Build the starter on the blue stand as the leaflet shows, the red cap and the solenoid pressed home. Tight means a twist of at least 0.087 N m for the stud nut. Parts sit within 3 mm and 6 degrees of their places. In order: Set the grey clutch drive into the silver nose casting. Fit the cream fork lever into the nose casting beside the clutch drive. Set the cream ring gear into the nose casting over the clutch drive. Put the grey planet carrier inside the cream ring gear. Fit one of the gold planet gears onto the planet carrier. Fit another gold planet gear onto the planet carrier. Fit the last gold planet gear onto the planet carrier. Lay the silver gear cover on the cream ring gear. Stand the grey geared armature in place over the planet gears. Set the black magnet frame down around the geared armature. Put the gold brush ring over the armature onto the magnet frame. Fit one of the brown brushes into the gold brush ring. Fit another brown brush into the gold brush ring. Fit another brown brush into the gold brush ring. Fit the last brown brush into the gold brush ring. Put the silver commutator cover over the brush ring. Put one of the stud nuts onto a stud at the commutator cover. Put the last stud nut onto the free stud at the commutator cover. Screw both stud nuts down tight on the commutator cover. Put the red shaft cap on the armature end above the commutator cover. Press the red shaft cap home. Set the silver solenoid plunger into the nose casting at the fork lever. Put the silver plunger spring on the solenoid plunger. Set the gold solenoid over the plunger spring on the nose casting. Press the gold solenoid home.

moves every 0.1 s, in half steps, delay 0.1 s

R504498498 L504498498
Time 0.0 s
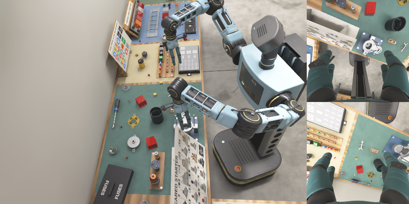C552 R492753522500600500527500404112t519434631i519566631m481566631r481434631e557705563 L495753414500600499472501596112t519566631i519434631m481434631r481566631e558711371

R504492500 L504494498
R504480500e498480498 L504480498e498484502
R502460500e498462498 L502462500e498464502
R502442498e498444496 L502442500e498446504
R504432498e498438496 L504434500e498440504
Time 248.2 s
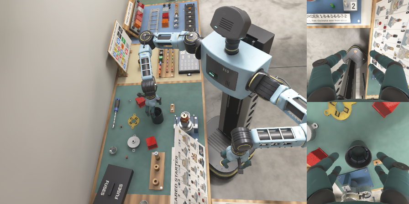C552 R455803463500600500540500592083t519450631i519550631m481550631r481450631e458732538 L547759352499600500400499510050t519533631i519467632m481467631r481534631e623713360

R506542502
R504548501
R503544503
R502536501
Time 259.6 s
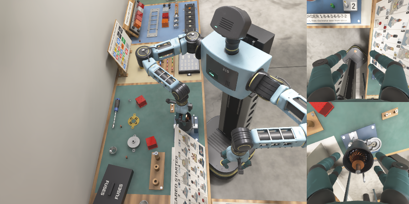C552 R498786435501600500539499592078t519453631i519547631m481548631r481452631e455726498 L547759352499600500400499510050t519533631i519467632m481467631r481534631e623713360

R500428503e502462501
R500442503
R502464504
hold
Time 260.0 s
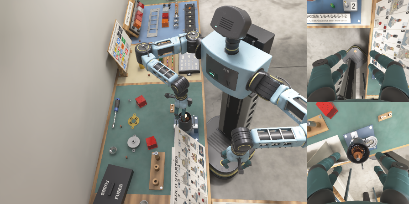C552 R498774435501600500539499592078t519453631i519547631m481548631r481452631e455720498 L547759352499600500400499510050t519533631i519467632m481467631r481534631e623713360

hold
R500498503
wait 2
Rt500499500i500501500m500501500r500499500
Rt500494501i500506501m500505501r500495501
Rt500487501i500512501m500512501r500488501
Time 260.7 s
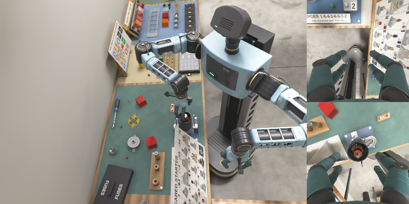C552 R499772435501600500539499592078t519453631i519547631m481548631r481452631e455719498 L547759352499600500400499510050t519533631i519467632m481467631r481534631e624713360

Rt500484500i500516500m500516500r500484500
Rt500487499i500514499m500514499r500486499
hold
hold
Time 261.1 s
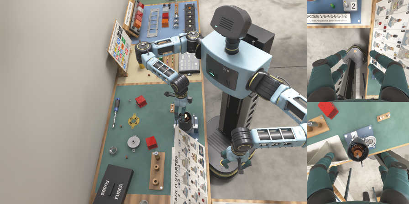C552 R499772435502600500539499592109t519437632i519562632m481562632r481438632e455719498 L547759352499600500400499510050t519533631i519467632m481467631r481534631e624713360

hold
hold
R478494511498508499500t500512500i500488500m500488500r500512500
R454488519499518502500
R418488531499530502500t500511500i500489500m500489500r500511500
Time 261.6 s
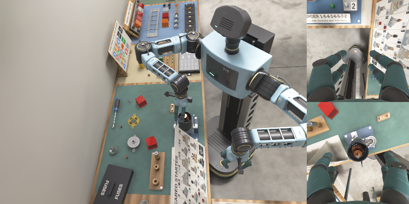C552 R498772435502600500539499592112t519436632i519564631m481564631r481436631e455719499 L547759352499600500400499510050t519533631i519467632m481467631r481534631e624713360

R395496541499540502500t500510499i500490499m500490499r500510499
R378512545500546500500t500511499i500489500m500489500r500511500
R373530549500550500500t500511494i500489496m500489496r500511496
R374546547502550501500t500513486i500489489m500488489r500512489
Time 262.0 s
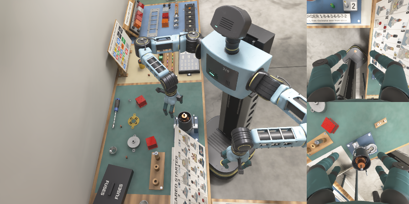C552 R484771440502600499556500583082t519452631i519550631m481550631r481450631e453719511 L547759352499600500400499510050t519533631i519467632m481467631r481534631e624713360

R374558547500552503500t500506491i500487486m500487486r500513486
R378564545500550503500t500505492i500494491m500495491r500505491
R378570545500552503500t500503496i500495493m500495493r500505493
R378570545500552503500t500509497i500489499m500490499r500510499
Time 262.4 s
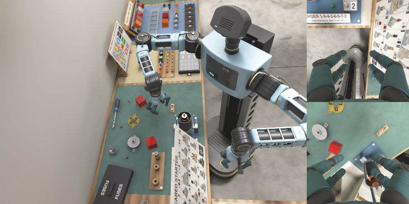C552 R464779447502600499577500564057t519463620i519536620m481536620r481464620e454724524 L547759352499600500400499510050t519533631i519467632m481467631r481534631e624713360

R378572545500552503500t500501499i500499499m500498499r500502499
R378572545500552503500t500500499i500500499m500500499r500500499
R379572544500550503500
R379572544500550503500
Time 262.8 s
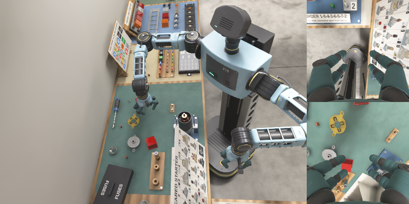C552 R444790454501600499592499540048t519467617i519532618m481532618r481468618e455728530 L547759352499600500400499510050t519533631i519467632m481467631r481534631e624713360

R381572542500550503500e497518487
R386580542500552503500
R394586538500550503500
R420598528500542503500
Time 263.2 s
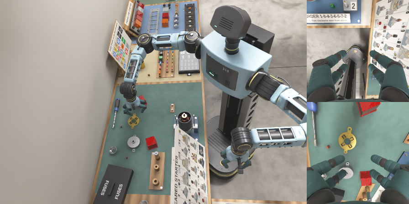C552 R425802461501600499599499514050t519467616i519533617m481534617r481466617e455731530 L547759352499600500400499510050t519533631i519467632m481467631r481534631e624713360

R448604520500532503500
R474594510
R492576504
R500548500
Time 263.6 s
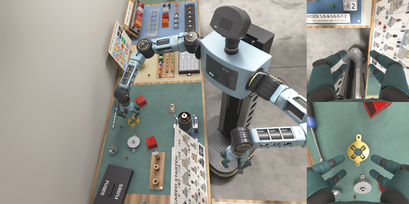C552 R414818465501600500600499494050t519467616i519534617m481534617r481466617e455737525 L547759352499600500400499510050t519533631i519467632m481467631r481534631e624713360

hold
hold
hold
hold
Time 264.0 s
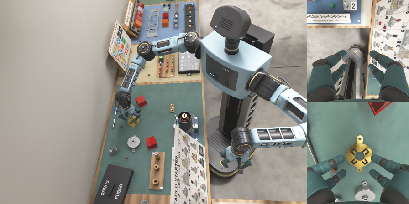C552 R414824465500600500600500493050t519467616i519534617m481534617r481466617e455739523 L547759352499600500400499510050t519533631i519467632m481467631r481534631e624713360

hold
hold
hold
R503498500
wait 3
R504512501500502500500
R507526501500504500500
R507542501
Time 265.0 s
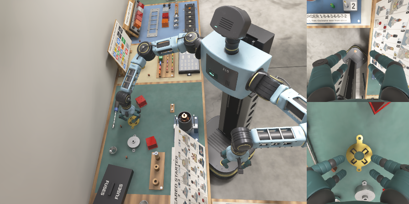C552 R414824464500600500600500493050t519467616i519534617m481534617r481466617e455739523 L547759352499600500400499510050t519533631i519467632m481467631r481534631e624713360

R507548501500504500500
R504544501
R504534501
R502520501
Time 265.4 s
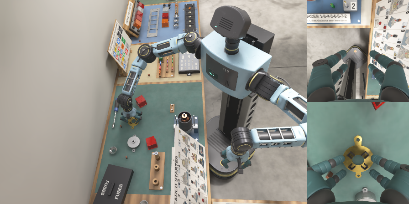C552 R415831464500600500600500491050t519467616i519534617m481534617r481466617e455742521 L547759352499600500400499510050t519533631i519467632m481467631r481534631e624713360

hold
hold
hold
hold
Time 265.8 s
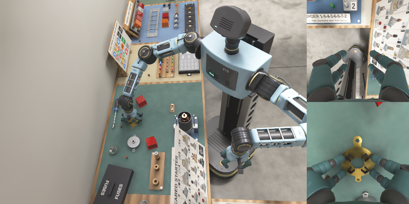C552 R415833464500600500600500490050t519467616i519533617m481534617r481466617e456744520 L547759352499600500400499510050t519533631i519467632m481467631r481534631e624713360

hold
Rt500506495i500494495m500494495r500506495
hold
Rt500499500i500500499m500497497
Rt500502501i500496500m500496500r500504500
R500500503
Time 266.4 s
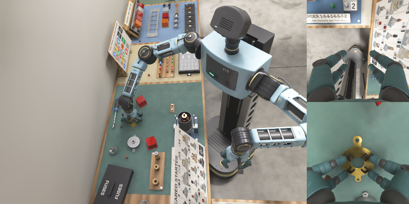C552 R415833464500600500600500490043t519471613i519530614m481529613r481472613e456744520 L547759352499600500400499510050t519533631i519467632m481467631r481534631e624713360

R500498503t500505497i500493497m500495498r500504499
R500490503m500495498r500504498
R500480503t500503497i500494497r500504497
R502466501t500503498m500495497r500505497
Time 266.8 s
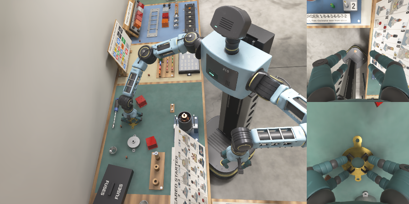C552 R415833464500600500600500490037t519473612i519527613m481527613r481473613e456744520 L547759352499600500400499510050t519533631i519467632m481467631r481534631e623713360

R502456501t500504499i500494498m500494497r500506498
R502460501t500504499m500493497r500507498
R502472501t500505498i500493497m500492496r500508497
Ri500492497m500491496
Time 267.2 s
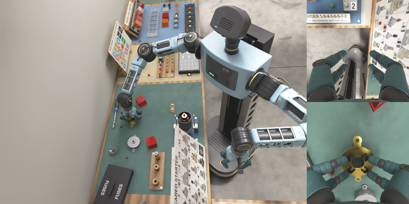C552 R415827464500600500600500490037t519473612i519527613m481527613r481473613e455741522 L547759352499600500400499510050t519533631i519467632m481467631r481534631e624713360

Rt500506497i500491496r500509496
Ri500490496m500489495r500510496
Rt500507497i500489495r500511495
R502494501t500508497m500488494r500512495
R502472501i500488494m500487493r500513494
R506444499500496500500t500509496i500487494m500486493
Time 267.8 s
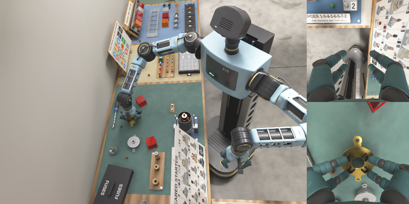C552 R415826464500600500600500490037t519473612i519527613m481527613r481473613e455740523 L547759352499600500400499510050t519533631i519467632m481467631r481534631e624713360

R519412495500482500500i500486493r500514493
R540392489500466500500m500485492r500515493e497452529
R569390479500450500500
R595398469500440500500r500514493
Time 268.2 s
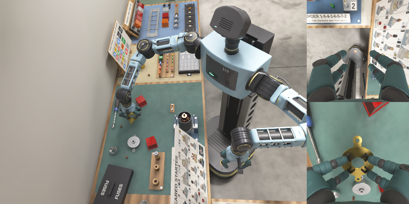C552 R417815463500600500600500497037t519473612i519527613m481527613r481473613e455736526 L547759352499600500400499510050t519533631i519467632m481467631r481534631e624713360

R616412462501436498500
R625418460501434498500
R629422458501434498500
R631422459501432498500
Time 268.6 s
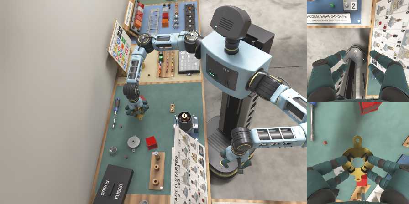C552 R433800458499600499595501530037t519473612i519527613m481527613r481473613e455730530 L547759352499600500400499510050t519533631i519467632m481467631r481534631e623713360

R631422457501432498500
R631424457501432498500
R632424458501434496500e492472450
R633426456500434497500e492468437
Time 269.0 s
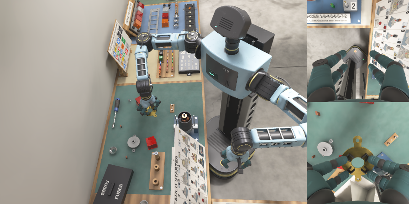C552 R453788451499600500579501562037t519473612i519527613m481527613r481473613e454727527 L547759352499600500400499510050t519533631i519467632m481467631r481534631e623713360

R635430458500432497500
R636436456501432498500
R640452454501432498500
R642472455501434498500
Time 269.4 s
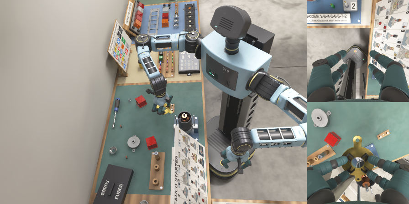C552 R474777444500600500552500586037t519473612i519527613m481527613r481473613e453722518 L547759352500600500400500510050t519533631i519467632m481467631r481534631e623713360

R631504459500436497500
R610536466500442497500
R576554477500458497500
R544558487
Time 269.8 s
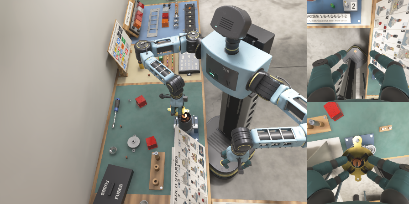C552 R494775437499600501519499598037t519473612i519527613m481527613r481473613e454721502 L547759352499600500400499510050t519533631i519467632m481467631r481534631e623713360

R520544498
R509524502
hold
hold
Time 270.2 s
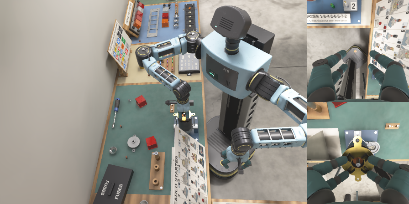C552 R499783435500600501509499600037t519473612i519527613m481527613r481473613e455724497 L547759352499600500400499510050t519533631i519467632m481467631r481534631e623713360

hold
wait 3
R499498504
hold
R499500504
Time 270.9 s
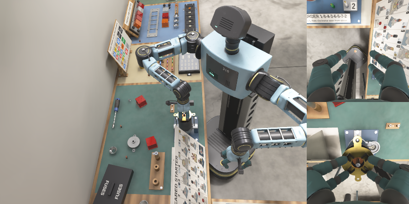C552 R500783435500600501509499600037t519473612i519527613m481527613r481473613e455725497 L547759352499600500400499510050t519533631i519467632m481467631r481534631e624713360

hold
hold
R500502503
R500504503
R500510503501500498500
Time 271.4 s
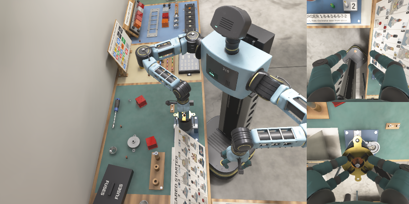C552 R499784435500600501509499600037t519473612i519527613m481527613r481473613e455725497 L547759352499600500400499510050t519533631i519467632m481467631r481534631e624713360

R500512503
R500514503
R500514503
R500514503
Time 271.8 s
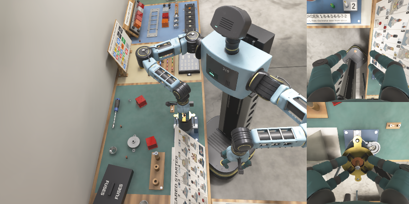C552 R499786435501600501509499600037t519473612i519527613m481527613r481473613e455726497 L547759352499600500400499510050t519533631i519467632m481467631r481534631e624713360

R500514503
R500514503
R500514503
R500510503
